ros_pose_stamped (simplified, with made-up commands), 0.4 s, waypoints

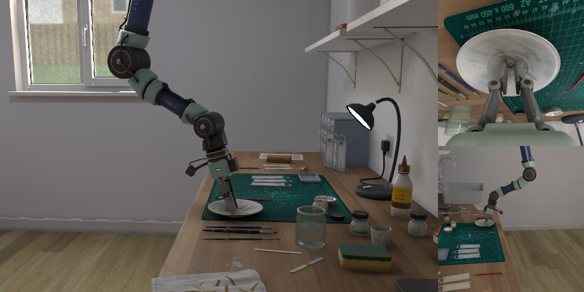R 10 -202 28, 3 -28 -96, 99 12 0, 11. Base. Camera -1087 -595 377, 92 36 -15, 37 -93 0
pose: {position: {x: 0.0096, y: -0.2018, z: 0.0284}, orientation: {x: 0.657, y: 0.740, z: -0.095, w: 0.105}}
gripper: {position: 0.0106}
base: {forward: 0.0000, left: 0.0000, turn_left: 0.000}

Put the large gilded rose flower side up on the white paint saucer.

pose: {position: {x: 0.0100, y: -0.2028, z: 0.0285}, orientation: {x: 0.657, y: 0.741, z: -0.095, w: 0.106}}
gripper: {position: 0.0256}
base: {forward: 0.0001, left: 0.0000, turn_left: 0.000}
